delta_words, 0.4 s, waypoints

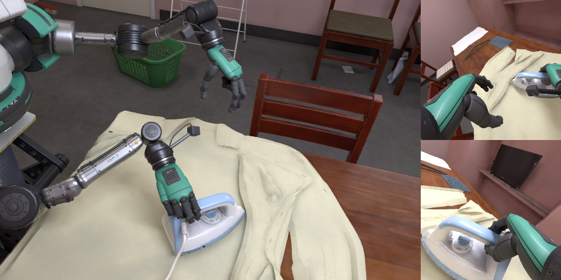R -7 740 570, 29 94 -18, 35 -28 -90, 8, tips 14 33 123, 24 58 126, 6 54 123, -10 40 64, -21 39 57. L 51 554 798, -17 98 -14, -88 -8 47, 69, tips 15 -5 125, 24 -89 126, 6 -89 125, -10 -40 66, -21 -39 60. Camera 840, 3 65 76, 100 -5 0

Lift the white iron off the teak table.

R left 2 up 7 away 1 tipaway 0 close 8t503520493i496484494m500494498r500500495l500500497 L left 1 up 1 away 1 open 1t500500500i500500500m501500500r500500501l500500500
